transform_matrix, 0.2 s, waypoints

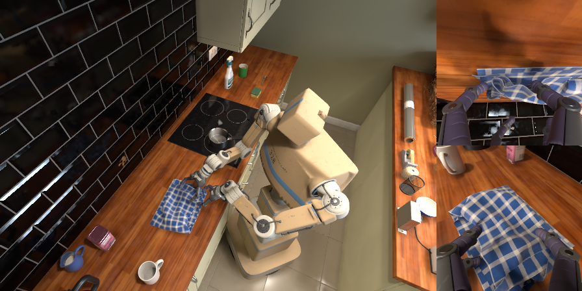R 546 -131 997, 74 18 -64, 24 -97 0, 90, tips 0 -54 146, 0 53 146. L 464 -114 939, 57 -40 -72, 58 82 0, 72, tips 0 44 146, 0 -44 146. Camera 625 515 2165, -24 -60 -77, -94 34 3
right matrix: 0.624 0.241 0.744 0.546 0.156 -0.971 0.183 -0.131 0.766 0.002 -0.643 0.997; gripper: 0.090; thumb: 0.000 -0.054 0.146; index: 0.000 0.053 0.146
left matrix: -0.588 0.577 0.566 0.464 0.414 0.817 -0.402 -0.114 -0.695 -0.002 -0.719 0.939; gripper: 0.072; thumb: 0.000 0.044 0.146; index: 0.000 -0.044 0.146

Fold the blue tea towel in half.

right matrix: 0.623 0.241 0.744 0.546 0.156 -0.971 0.183 -0.131 0.766 0.002 -0.643 0.997
left matrix: -0.589 0.577 0.565 0.465 0.415 0.816 -0.401 -0.115 -0.693 -0.001 -0.721 0.936; thumb: 0.000 0.045 0.146
